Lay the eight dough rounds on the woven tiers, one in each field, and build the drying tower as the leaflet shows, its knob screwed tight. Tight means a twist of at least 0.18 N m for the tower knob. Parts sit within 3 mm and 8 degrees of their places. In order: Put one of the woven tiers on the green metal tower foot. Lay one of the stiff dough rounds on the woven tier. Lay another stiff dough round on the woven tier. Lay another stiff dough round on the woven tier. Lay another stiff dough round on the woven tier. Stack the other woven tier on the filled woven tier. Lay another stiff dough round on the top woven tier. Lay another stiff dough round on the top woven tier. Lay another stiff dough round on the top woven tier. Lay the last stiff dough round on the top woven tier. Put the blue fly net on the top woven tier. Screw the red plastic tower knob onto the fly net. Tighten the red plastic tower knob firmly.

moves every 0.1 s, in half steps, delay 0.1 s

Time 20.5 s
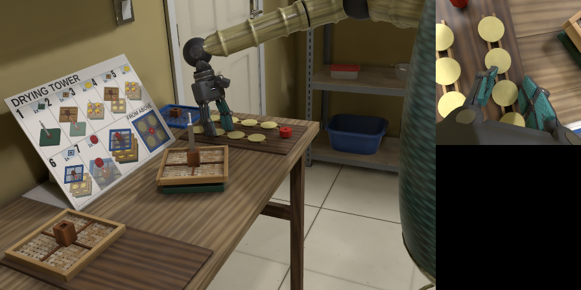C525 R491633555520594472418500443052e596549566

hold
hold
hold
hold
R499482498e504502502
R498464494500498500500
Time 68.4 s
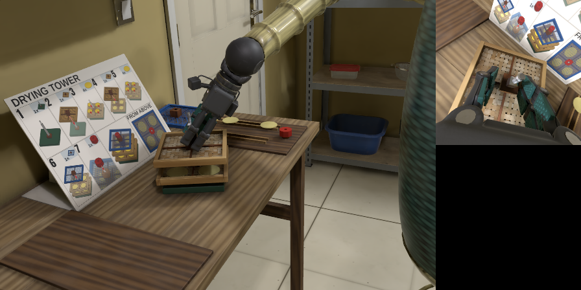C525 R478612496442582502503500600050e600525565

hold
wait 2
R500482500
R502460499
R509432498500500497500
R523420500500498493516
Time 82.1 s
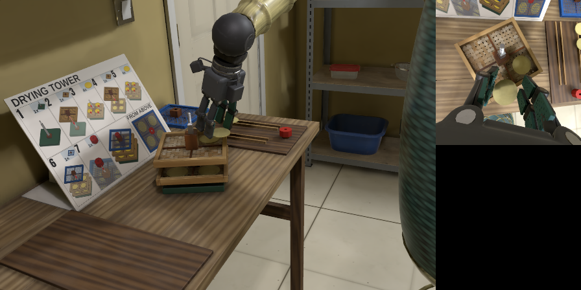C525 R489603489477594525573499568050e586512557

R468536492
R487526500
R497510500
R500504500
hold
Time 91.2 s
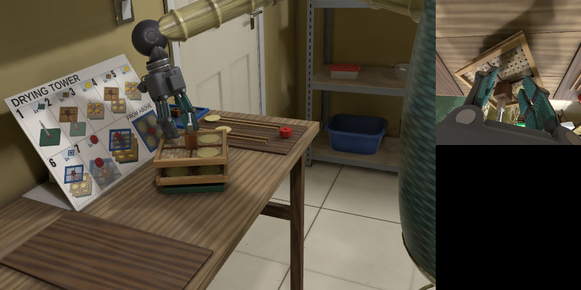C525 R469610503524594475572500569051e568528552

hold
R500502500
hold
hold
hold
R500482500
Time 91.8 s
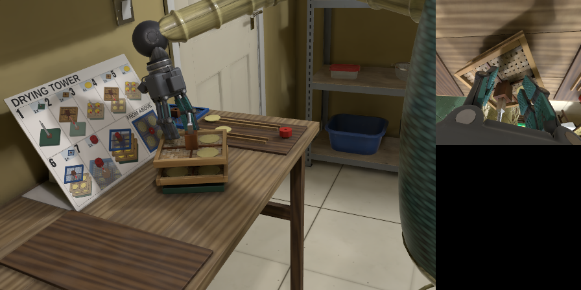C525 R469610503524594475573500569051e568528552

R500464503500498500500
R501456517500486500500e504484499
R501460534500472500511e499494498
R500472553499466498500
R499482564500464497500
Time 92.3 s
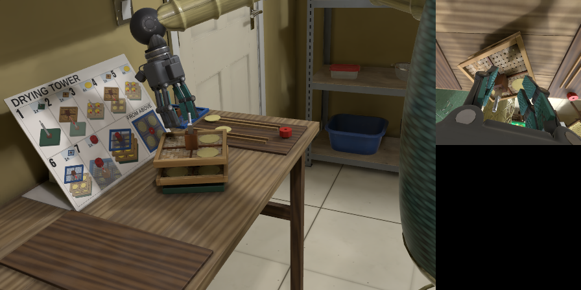C525 R469602507526594478565500576051e568525552

R505494566502464499500
R511500567500462500500e506504505
R518508567500462500500e513512510
R521516564502462499500e516510511
R526520561502464499500e520508513
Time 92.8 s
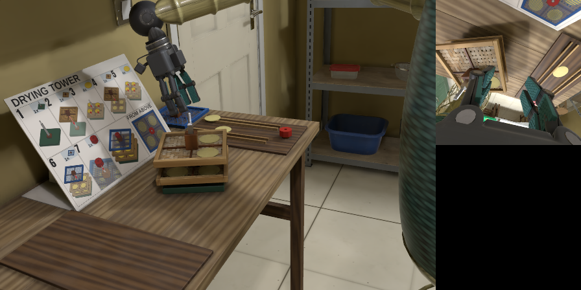C525 R471601525532594487536501593062e570526552

R528522557502464499500e523506513
R533524556502462499500e527508515
R534526554500462500500e528510517
R533526553500464500500e531508517
R533526553502464499500e532506516
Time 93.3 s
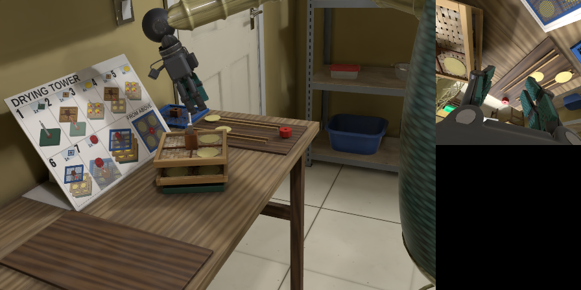C525 R479607541534594499502501600062e576528556

R530526552503464500500e532508516
R531528554500462500500
R531528554500462500500
R531526554500464500500
R532528551502464499500e537508515
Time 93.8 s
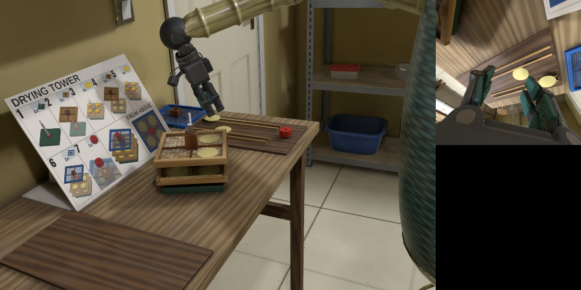C525 R488615556532594511468500595062e585530561

R531530550502464499500e537512515
R526534548500464500500e537516515
R523534540500466500500e533514513
R516534528500474500500
R508528514500482500500
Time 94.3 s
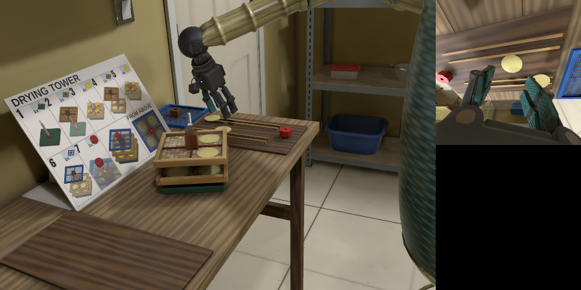C525 R495623569527594521438500579062e594533564

R502518506501490502500
hold
R500500500
R499500498
hold
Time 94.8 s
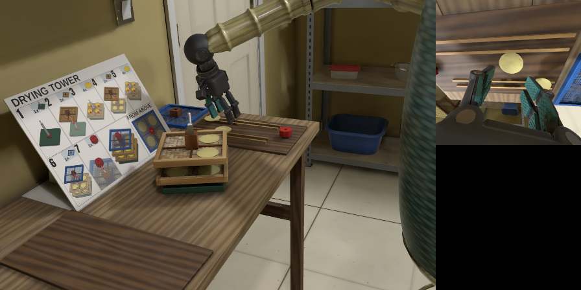C525 R496628571525594523432500573062e596535565

hold
hold
R502514496
R502526493
R501530494499500498500e496520501
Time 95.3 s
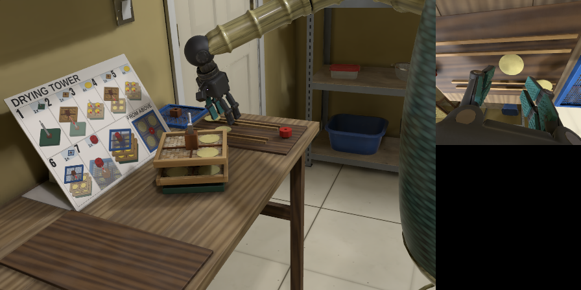C525 R496630570525594523432500573062e595535565

R500526497
R502518499
R502506499
R502502499
hold
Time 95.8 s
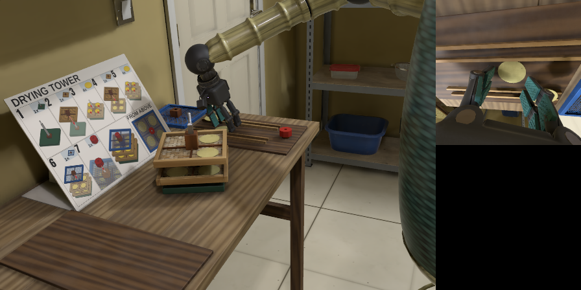C525 R497635570525594523432501573062e594538565

hold
R499498498500500500487
R499498498
hold
hold
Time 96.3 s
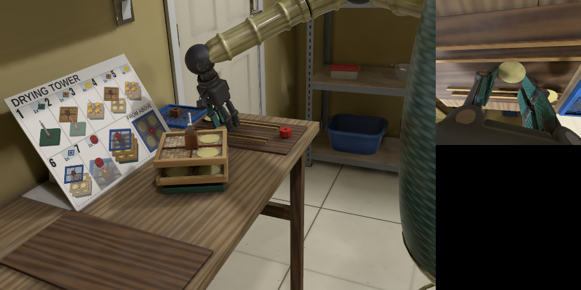C525 R496635570525594523432500573051e594538565

hold
hold
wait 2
R500488500
R500478500
R499472498
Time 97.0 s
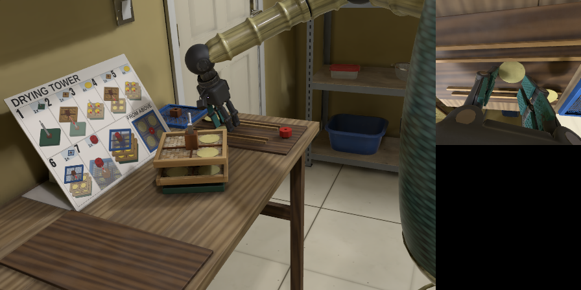C525 R496634570525594523432501573050e594538565

R500476497
R500484500
R500492500
hold
hold
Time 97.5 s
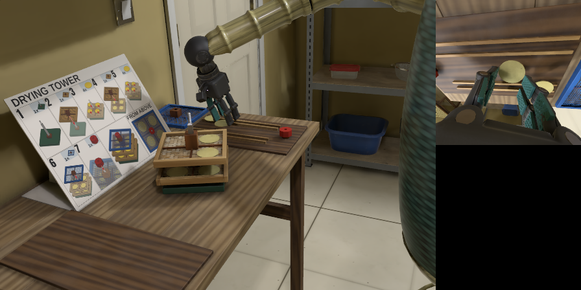C525 R497629570525594523432500573050e595535565

hold
R499482498e503498500
R498462497e504486499
R490440480e499472496
R477430460e486468491
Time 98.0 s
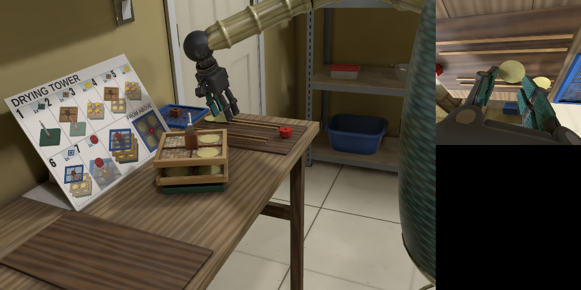C525 R496624570525594523432500573050e596533565

R463442438e469474486
R453460422502500499500e453482481
R449476410e442488477
R448482409e439488473
R448484409e437490470
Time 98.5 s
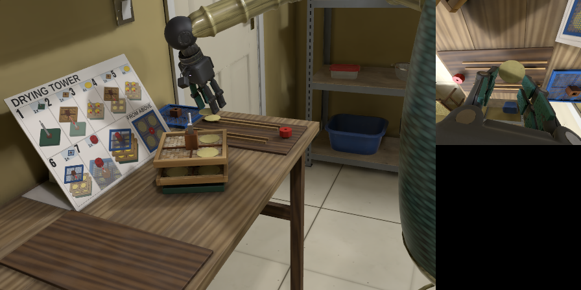C525 R485612551525594524432500573050e587527561

R446484410e436494469
R446484410e437496467
R448484409e436490463
R448484409e437490460
R448484409e434494457
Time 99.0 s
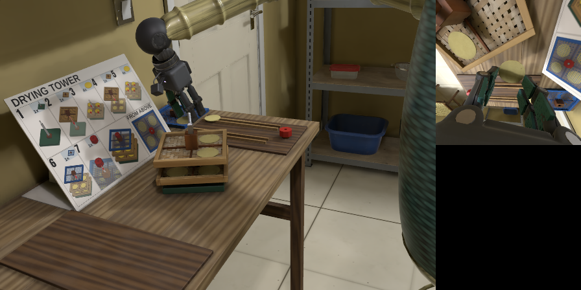C525 R472608526526594524432500573050e569525552

R446484410e440498458
R449484411500498503500e438498455
R449486411e437496450
R453486410e437496447
R472488408500500500500e452496456
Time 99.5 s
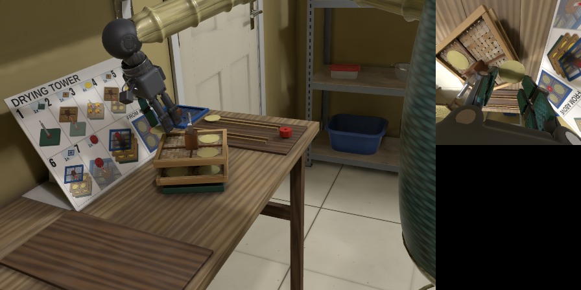C525 R458604502525594524431500573050e552523539

R500492414e471496472
R543504447e510494507
R572516485e538496534
R564528504e537506535
R537534502e517514519
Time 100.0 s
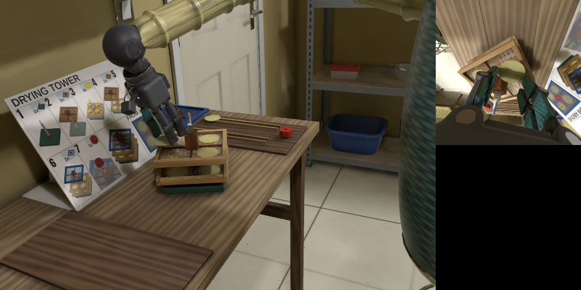C525 R466605488525594524431499573050e549522536

R514526499
R506514501
hold
hold
hold
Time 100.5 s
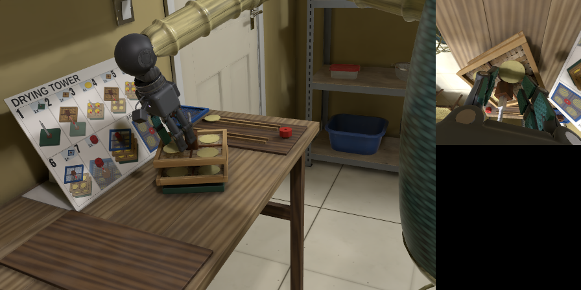C525 R469609489525594524431500573050e551524539

R499500498
hold
hold
hold
R499510498
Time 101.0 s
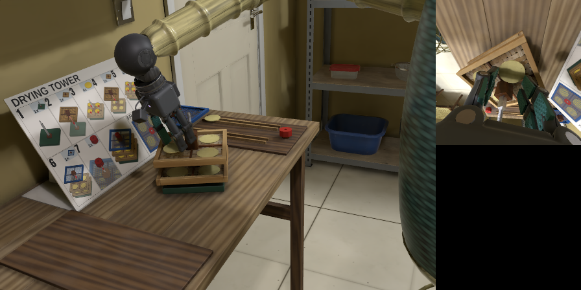C525 R469609489525594524431500573050e551524539

R499518498
R500522500
R500518500500500500507
hold
R500502500
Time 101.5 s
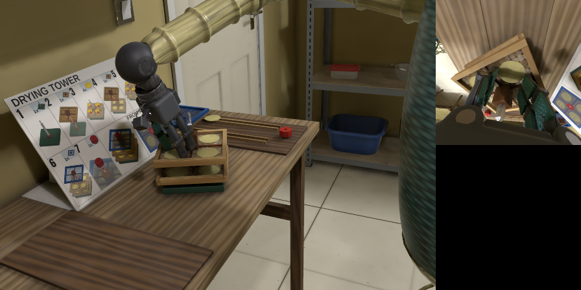C525 R468614488525594524431500573053e550526539

hold
hold
hold
R500482497e505498504
R496464498e502490499
R469454496500510500500e484484482
